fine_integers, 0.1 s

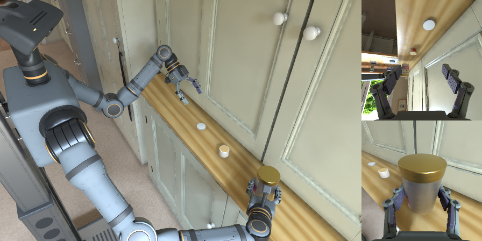R 603 -466 80, 79 56 -27, 58 -82 0, 71. L 607 -3 181, 25 -66 -71, 94 34 0, 95. Camera 74 -764 838, 40 65 -65, 85 -52 0
60328,-46607,8006,-21388,-6840,-16300,7123,60704,-320,18080,13944,19957,-5760,9495

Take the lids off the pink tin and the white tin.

60358,-39992,9760,-21007,-7227,-16151,6010,60686,-248,18077,13936,19958,-5753,9493
